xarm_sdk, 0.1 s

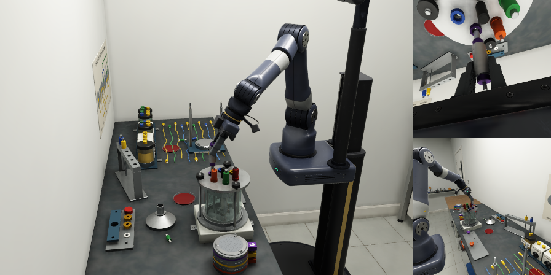R 488 329 1145, 49 0 -87, -1 100 0, 23. Base. Camera 673 1534 1713, -12 -91 -39, -99 13 0
arm.set_servo_cartesian([487.9, 329.4, 1145.3, -179.8, 29.4, -179.4])
arm.set_gripper_position(177)
base.move(0.0, 0.0, 0.0)

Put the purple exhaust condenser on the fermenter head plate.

arm.set_servo_cartesian([488.4, 328.5, 1141.6, -179.8, 29.4, -179.4])
arm.set_gripper_position(128)
base.move(0.0, 0.1, 0.0)
